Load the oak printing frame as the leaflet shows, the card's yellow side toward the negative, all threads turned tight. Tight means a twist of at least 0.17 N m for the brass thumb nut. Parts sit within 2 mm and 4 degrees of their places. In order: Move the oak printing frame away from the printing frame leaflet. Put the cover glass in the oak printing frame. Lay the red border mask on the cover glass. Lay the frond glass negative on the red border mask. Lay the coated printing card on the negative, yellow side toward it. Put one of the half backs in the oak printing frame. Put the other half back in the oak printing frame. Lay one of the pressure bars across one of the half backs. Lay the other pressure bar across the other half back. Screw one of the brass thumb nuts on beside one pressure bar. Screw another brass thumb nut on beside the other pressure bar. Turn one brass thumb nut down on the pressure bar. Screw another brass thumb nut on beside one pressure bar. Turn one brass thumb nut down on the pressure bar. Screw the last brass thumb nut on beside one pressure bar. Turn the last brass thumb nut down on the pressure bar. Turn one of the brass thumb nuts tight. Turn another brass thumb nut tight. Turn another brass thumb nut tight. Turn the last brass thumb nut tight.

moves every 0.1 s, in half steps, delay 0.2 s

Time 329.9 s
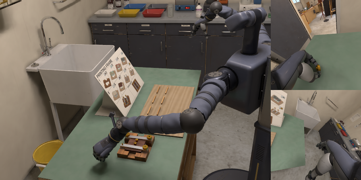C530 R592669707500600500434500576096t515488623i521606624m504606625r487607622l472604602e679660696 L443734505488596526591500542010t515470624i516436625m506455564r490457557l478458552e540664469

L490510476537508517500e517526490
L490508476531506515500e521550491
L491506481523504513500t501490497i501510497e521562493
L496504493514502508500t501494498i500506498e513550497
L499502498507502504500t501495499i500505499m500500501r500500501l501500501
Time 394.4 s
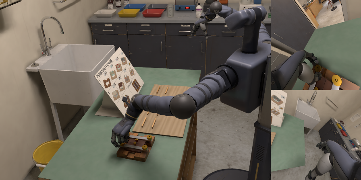C530 R592669707500600500434500576096t515488623i521606624m504606625r487607622l472604602e680658696 L466727523500600499582501557033t514477624i524430625m506429625r490460566l478461560e533651475

L502500501500500500500
hold
hold
hold
hold
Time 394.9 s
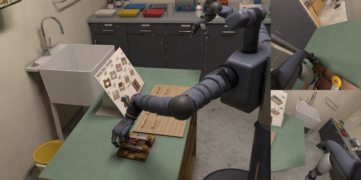C530 R592669707500600500434500576096t515488623i521606624m504606625r487607622l472604602e680658696 L466728523500600499581501559033t514477624i524430625m506429625r490460566l478461560e532652476

Lt501496500i500503500m500504500
Lt501495500i500504500m500505500
Lm500505500
Lt500496500i500504500m500505500
Lt500496500i500504500m500505500
Lt500496500i500504500m500505500
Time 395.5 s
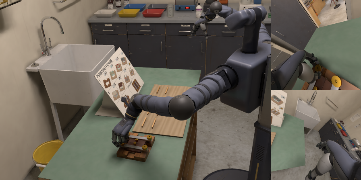C530 R592669707500600500434500576096t515488623i521606624m504606625r487607622l472604602e680658696 L466728523500600499581501558024t515473624i524434625m506435625r490460566l478461560e532652476

Lt500500499i499500500m500501500
Lt500494498i499502499m500503498l501500499
Lt501488497i499505499m500505497r500500497l501500497
Lt501484496i499507498m500507497
L500498500500508500500r500500497l501500497
L498500499501546498500i499507498m500508497r500500497l501500497
L498500499501586498500
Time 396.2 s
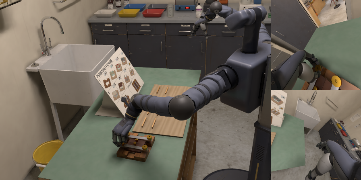C530 R592669707500600500434500576096t515488623i521606624m504606625r487607622l472604602e680658696 L466728523500600499582500558017t515470624i524436625m506438625r490460563l479461557e532652476

L500498500500598500500r500500497l500500498
L502500501502592501500r499500497l500500498
L502500501502580499500
L502500501500562500500
L501500502500548500500r500499499l500499499
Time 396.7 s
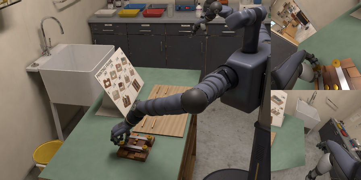C530 R592669707500600500434500576096t515488623i521606624m504606625r487607622l472604602e680658696 L466728523501600499599499488017t516469624i524436625m506438625r490460559l479461553e542643472

L502498501502542499500
L499498498502542501500
L499500498500544500500t499486496r500499499l500499499e513548475
L500500500500550500500
L500500500500556500500
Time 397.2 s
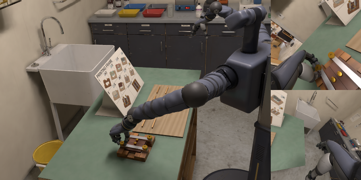C530 R592669707500600500434500576096t515488623i521606624m504606625r487607622l472604602e680658696 L466728523500600499584499446017t517469624i524436625m506439625r490459557l479460552e543638473

L500500500500560500500r500499499l500499499
L500500500501568498500
L500500500501586498500
L500500500500602500500
L500500500500610500500
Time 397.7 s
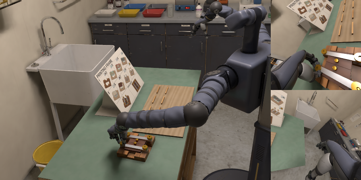C530 R592669707500600500434500576096t515488623i521606624m504606625r487607622l472604602e680658696 L466728523501600499542499409017t516469624i524436625m506439625r490458556l478458551e543656468

L500500500498612499500
L501500498499614498500
L502500499499614498500
L502500499498612499500
L501500498498612499500
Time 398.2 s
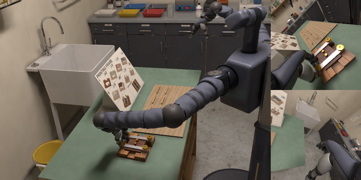C530 R592669707500600500434500576096t515488623i521606624m504606625r487607622l472604602e680658696 L466728523500600500443500418017t516469624i524436625m506439625r490458556l478458551e524665481

L501500498498614499500t498486496r499499500
L500500500496600499500
L500498500496556499500
L501498498498518499500
hold
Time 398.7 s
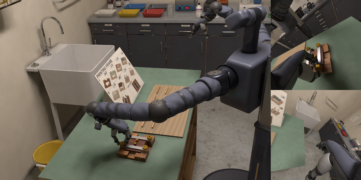C530 R592669707500600500434500576096t515488623i521606624m504606625r487607622l472604602e680658696 L466728523500600500400500499017t516469624i524436625m506439625r490457556l478458551e511668496

hold
L500500500498488499500t498491497i499505498m500504498
L500498500498478499500t500498500i500501500m500501500
L500496500499472502500t500501500i500499500m500499500
L500496500499470502500t501502500i500498500m500498500
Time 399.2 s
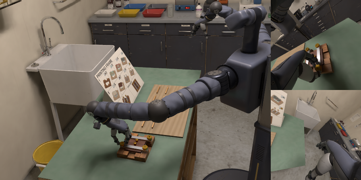C530 R592669707500600500434500576096t515488623i521606624m504606625r487607622l472604602e680658696 L466728523501600499400501496018t516470624i524436625m506438625r490457556l478458551e510669497

L500494500500466500500t500503500i500497500m500497500
L500494500500460500500t500505500i500495500m500494500r500500501l500500501
L500494500499440502500t500506500i500495500m500493500r500500503l500502504
L502490499499420502500t500504500r500501503l500501503
Re499500502 L502488499501408502500r500502506l501501504e549488443
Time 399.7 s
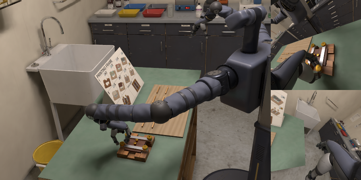C530 R592669707500600500434500576096t515488623i521606624m504606625r487607622l472604602e680658696 L466726523500600498407500463028t516475625i524431625m506432626r490457557l478458551e512668494

L501488498501402502500r500501504l501500503e560490436
L500488500501400502500r500499504l500500503e568494434
L502488499502402501500r500500502l500500502e576488438
L502488501501402502500r500500502l500500502e578484443
L500488500501400502500e576480451
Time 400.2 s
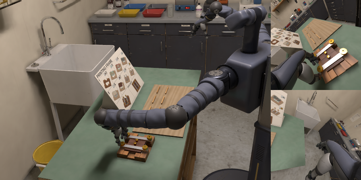C530 R592669707500600500434500576096t515488623i521606624m504606625r487607622l472604602e680658696 L466724523500600498469498405034t516478624i524429625m506429626r490458563l478460557e526665479

L500486500501400502500r500501501
L502488501499402502500r500501501l501501501
L502488501499412502500
L502490501499424504500
L499492502501438502500
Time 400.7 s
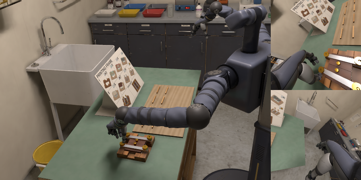C530 R592669707500600500434500576096t515488623i521606624m504606625r487607622l472604602e680658696 L466721523502600498557498418034t516478624i524429625m506428626r490460566l478460559e544658467

L499494502501452502500
L499496502502468501500
L501498502500484500500
L500500500500496500500
L501500498
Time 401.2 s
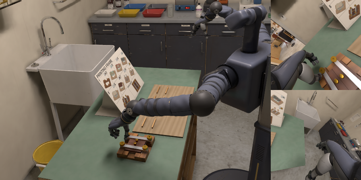C530 R592669707500600500434500576096t515488623i521606624m504606625r487607622l472604602e680658696 L466719523500600499587499451034t516478624i524429625m506428626r490460566l479461559e548644468

hold
hold
L499500502
R498500499 L499500504 B500500502
R496500499 L499500504 B500500504
R492500498500498500500 L498500506 B500500506
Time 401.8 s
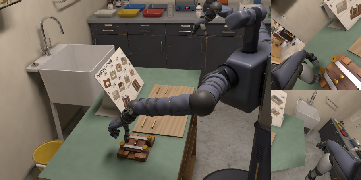C530 R592669707500600500434500576096t515488623i521606624m504606625r487607622l472604602e680658696 L466719523500600499588499452034t516478624i524429625m506428626r490460566l479461559e548644468

R492500498 L498500508500502500500 B500500508
R492500498500498500500 L499500512 B500500510
R492500498 L495500517500504500500 B500500511
R492500498 L494500521500504500500 B500500512
R492500498500498500500 L493500525500504500500 B500500514
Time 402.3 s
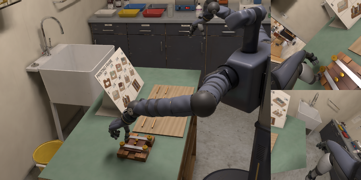C530 R587669706500600500432500573096t515488623i521606624m504606625r487607622l472604602e675658698 L466719521500600499588499453034t516478624i524429625m506428626r490460566l479461559e549644467

R493500496 L494500529500504500500 B500500516
R493500496 L491500531500506500500 B500500517
R495500496 L491500533500506500500 B500500519
R494498498500498500500 L489500539500506500500 B500500520
R494498498 L490498543500508500500 B500500521
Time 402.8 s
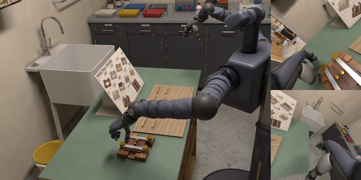C530 R578669702500600500427500568096t515488623i521606624m504606625r487607622l472604602e666658700 L467719519501600499589499454034t516478624i524429625m506428626r490460566l479461559e550646464

R496500499 L489500545500508500500 B500500521
R497500497 L486500548500508500500 B500500522
L486500550500508500500 B500500523
R496500499500498500500 L486500550500508500500e468528510 B500500524
R496500499 L486500550500510500500 B500500524
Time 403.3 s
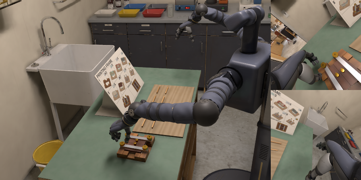C530 R566669696500600500421500562096t515488623i521606624m504606625r487607622l472604602e654658702 L467719518501600499589499455034t516478624i524429625m506428626r490460566l479461559e550650460

L485500552500510500500 B500500524
L484500556499510502500 B500500524
R500500500 L484498556501508502500 B500500524
L484498556502508501500 B499500524
L485500554500510500500 B499500524
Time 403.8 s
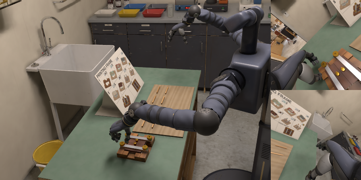C530 R553669689500600500416500554096t515488623i521606624m504606625r487607622l472604602e641658703 L467719517501600498589499455034t516478624i524429625m506428626r490460566l479461559e550657456

L485500554500510500500 B500500524
R502500501 L487500554500510500500 B500500523
R501500502 L485500554500510500500 B500500521
R505500504 L485498554500508500500 B500500520
R505500504500502500500 L488498551500508500500 B500500520
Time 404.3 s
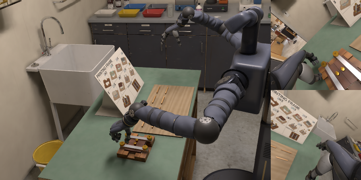C530 R543669682500600500411500546096t515488623i521606624m504606625r487607622l472604602e628658703 L468719516501600499589499455034t516478624i524429625m506428626r490460566l479461559e550664453

R503500503 L488500549500508500500 B500500519
R504500501 L488500544499508502500 B500500517
R505500504 L488500542500508500500 B500500515
R507500506500502500500 L489500540500508500500 B500500514
R505500505 L492500537500506500500 B500500513
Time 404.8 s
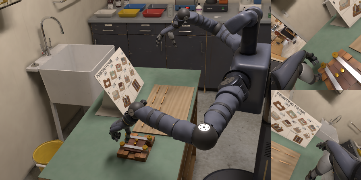C530 R535669675500600500408500540096t515488623i521606624m504606625r487607622l472604602e619658703 L467719518501600499589499455034t516478624i524429625m506428626r490460566l479461559e548670453

R505498504 L491500533500504500500 B500500512
R505498504 L492500529500504500500 B500500510
R507500506500502500500 L492500527500506500500 B500500507
R507500506 L494498523 B500500505
R508500508500502500500 L497498520501502502500 B500500504
